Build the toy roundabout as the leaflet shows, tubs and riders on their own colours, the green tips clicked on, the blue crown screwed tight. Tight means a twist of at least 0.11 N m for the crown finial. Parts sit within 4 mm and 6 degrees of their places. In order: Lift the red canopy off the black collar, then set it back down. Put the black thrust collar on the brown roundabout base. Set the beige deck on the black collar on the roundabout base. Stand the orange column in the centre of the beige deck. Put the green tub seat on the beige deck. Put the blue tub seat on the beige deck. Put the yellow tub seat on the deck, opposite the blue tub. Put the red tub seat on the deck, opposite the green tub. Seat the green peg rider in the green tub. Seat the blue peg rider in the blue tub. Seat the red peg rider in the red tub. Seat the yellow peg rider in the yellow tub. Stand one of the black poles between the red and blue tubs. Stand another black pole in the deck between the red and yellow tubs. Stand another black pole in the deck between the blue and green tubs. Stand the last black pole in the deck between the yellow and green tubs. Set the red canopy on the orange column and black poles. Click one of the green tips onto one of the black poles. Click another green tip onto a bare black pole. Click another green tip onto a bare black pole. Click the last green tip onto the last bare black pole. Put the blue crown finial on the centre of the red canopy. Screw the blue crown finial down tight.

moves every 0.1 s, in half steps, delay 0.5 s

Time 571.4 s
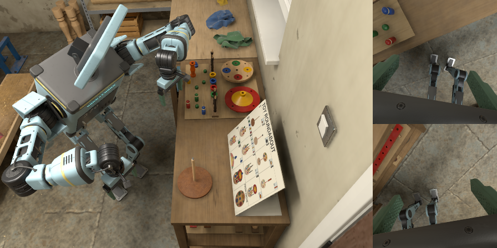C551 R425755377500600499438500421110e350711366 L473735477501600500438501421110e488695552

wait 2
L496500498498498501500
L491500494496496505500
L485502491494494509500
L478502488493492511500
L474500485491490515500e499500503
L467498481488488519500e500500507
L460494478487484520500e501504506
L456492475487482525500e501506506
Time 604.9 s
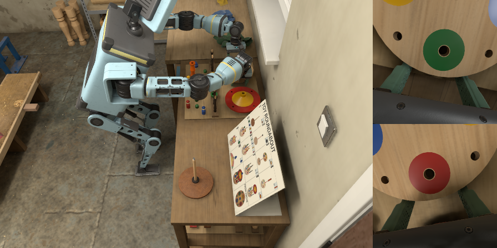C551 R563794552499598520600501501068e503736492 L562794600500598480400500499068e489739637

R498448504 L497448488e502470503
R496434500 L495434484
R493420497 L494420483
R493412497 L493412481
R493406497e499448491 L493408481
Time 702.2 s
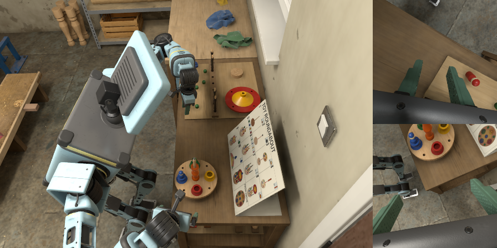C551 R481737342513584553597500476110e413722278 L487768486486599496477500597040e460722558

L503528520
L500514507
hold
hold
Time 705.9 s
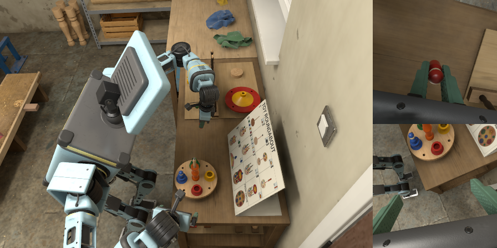C551 R481737342513584552597500476110e413722279 L506775463482598501506500600019e484723537

L531490395499512498500
L523488394499512498500e513488393
L511486394499512498500
L494486395499512498500
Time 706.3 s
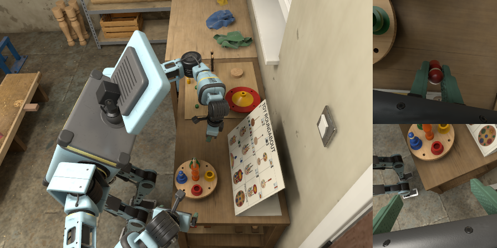C551 R481736342513584552597500476110e413722279 L513773440482598503516500599019e497721515

L477488399500512500500
L453490409500512500500e489494418
Re500502500 L431494420499512498500e487490437
L423504433499510498500e487498449
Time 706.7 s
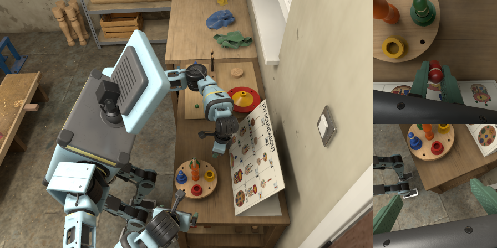C551 R481736342513584552597500476110e413722279 L519770417483598505525500597019e502720490

L425512443498508501500e488504451
L445530461
L470534479
L490522492
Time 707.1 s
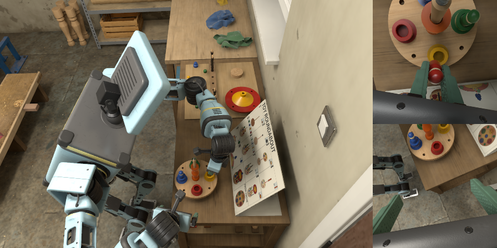C551 R481737342513584553597501476110e413722278 L511768396483598507534500594019e500718469

hold
L500500500
hold
L500502500
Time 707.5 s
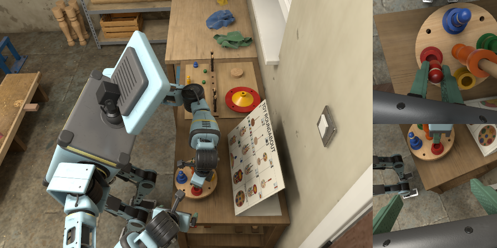C551 R481737342513584553597500476110e413722278 L497772385484598507539500592019e498719459

L501508502502502499500
L501514502
L500514500502500499500
L500510500
L500510500
L500512500
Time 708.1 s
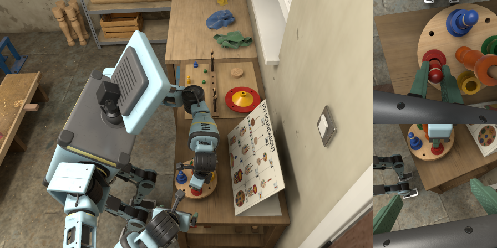C551 R481737342513584553597500476110e413722278 L496774384484598507539500592019e497721458

L500514500
L500516500
hold
hold
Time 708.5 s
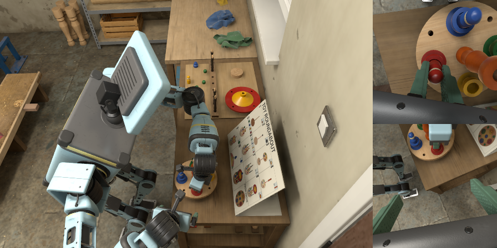C551 R481737342513584553597500476110e413722278 L496776384484598508539499592019e497723457

hold
hold
L500502500500500500521
hold
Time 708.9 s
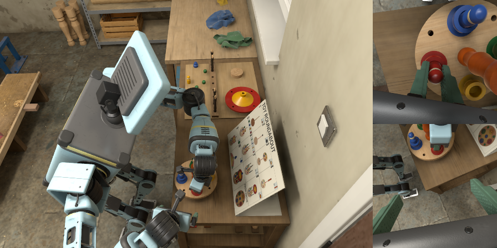C551 R481737342513584553597500476110e413722278 L496780384484598508539499592019e497724457

hold
hold
L500488500
L500470500
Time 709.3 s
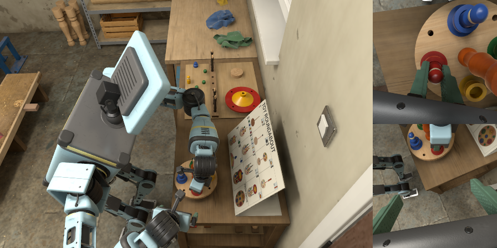C551 R481737342513584553597500476110e413722278 L496780384484598508539499592019e497725457

L502456499
L503450501e497464499
L500440500
L500428500500498500500
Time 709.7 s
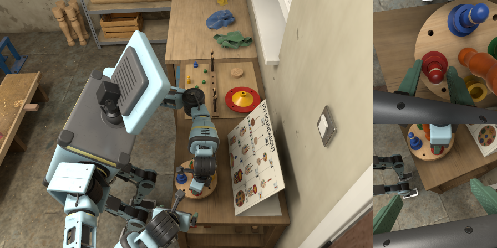C551 R481737342513584553597500476110e413722278 L496780384484598508539499592040e497725457

L499414503500496500500
L500402504500492500500
L500398514500490500500e490440511
L499400532500486500500e490422525
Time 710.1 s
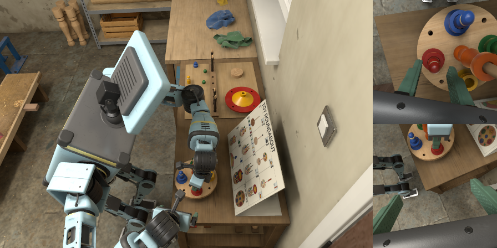C551 R481736342513584553597500476110e413722279 L496770384485598508539499592040e497720457

L496414554500484500500e496434554
L497438578500484500500e507460578
L497468596501484502500e513484596
L496494604501482502500e511496609
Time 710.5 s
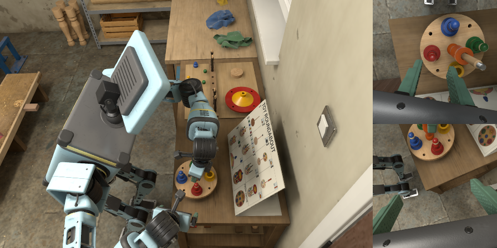C551 R481737342513584553597500476110e413722278 L496750385484599507535499594040e496710457

L496512606501482502500
L496522606500484500500
L496528606500484500500e495522612
L495528605501482502500e485520608
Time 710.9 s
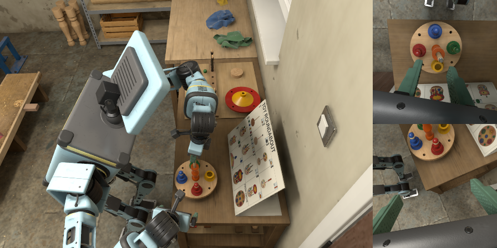C551 R481736342513584553597500476110e413722278 L496733399484599504523500597040e495697469

L495528605503482501500e479524605
L495528605503484501500e470524603
L495526605501484502500e461528604
L495528605501482502500e454528597
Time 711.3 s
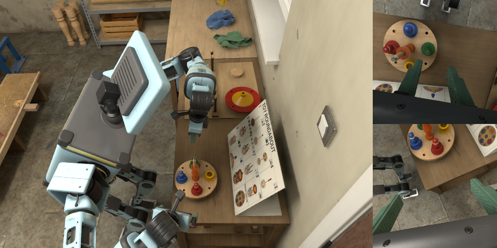C551 R481737342513584553597500476110e413722278 L495736422484599502511500599040e497699493

L495526602500484500500e447528592
L495526602500484500500e438532593
L495526602500482500500e431530586
L495526605501484502500e426528577
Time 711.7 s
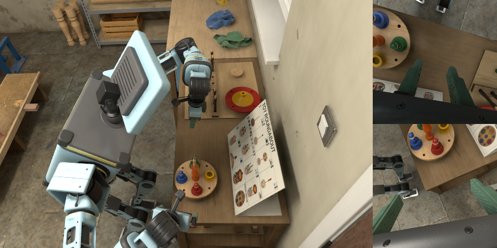C551 R481737342513584553597500476110e413722278 L494742445483599500497500600040e492703517

L495526605501484502500
L495526602500482500500
L495524602502482499500
L495524602502484499500
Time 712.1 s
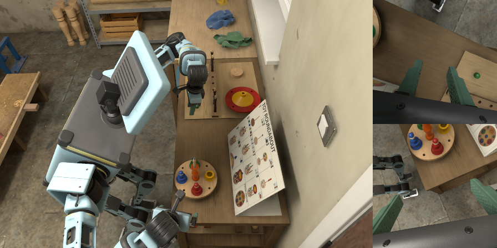C551 R481737342513584553597500476110e413722279 L493747465483599497486500599040e481710539

L495526602500484500500
L496526604501484502500
L496524604503484501500
L495524602502482499500
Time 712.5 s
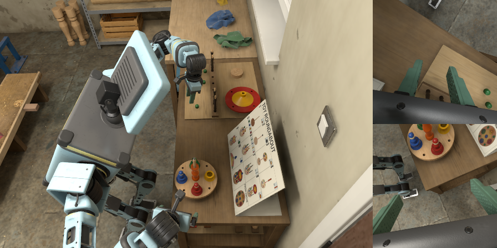C551 R481737342513584553597500476110e413722278 L492753491483598494471500596040e463717556

L495526602500482500500
L496526604500484500500
L498528603502484499500e450510507
L497530601502484499500e461510506
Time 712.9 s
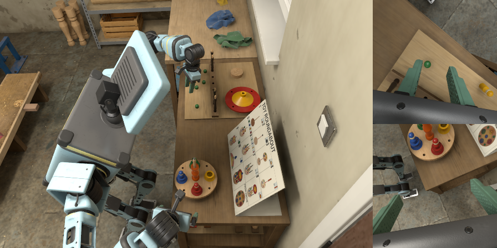C551 R481737342513584553597500476110e413722278 L492759514484598493459500591040e444723565

L497534596500488500500e469508503
L498540591500492500500e476506503
L499544574502494499500
L500542545
